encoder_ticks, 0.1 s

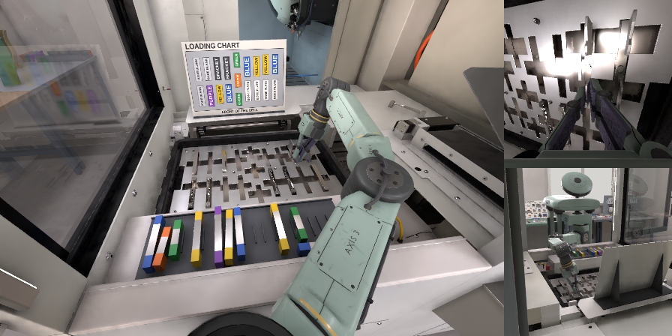R joints 54 96 -85 48 -71 99 -3, 814 -264 82, 0 31 -95, 0 -95 -31, 6. Torso joints 617. Base. Head -8 41. Camera 239 -10 542, 75 -10 -66, -14 -99 0
2666,3143,1082,2597,1245,3178,2013,6,617,0,0,2048,1959,2516

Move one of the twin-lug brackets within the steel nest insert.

2664,3143,1082,2571,1242,3184,1991,0,617,0,0,2048,1959,2516
